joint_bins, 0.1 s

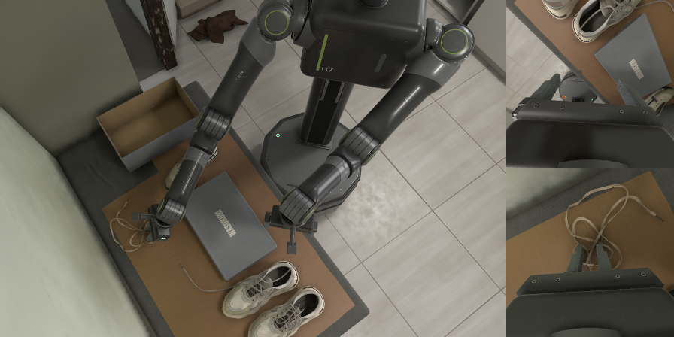R joints 38 27 39 -2 -63 61, 638 -537 16, 22 -45 -86, -90 -43 0, 24. L joints 64 -23 52 -4 -113 32, 592 -95 237, 0 0 -100, 0 -100 0, 110. Torso joints 767. Camera 902 -157 1381, -38 -6 -92, -19 98 2

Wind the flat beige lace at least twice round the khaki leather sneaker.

128 128 128 128 128 128 33 128 128 128 128 128 128 255 128
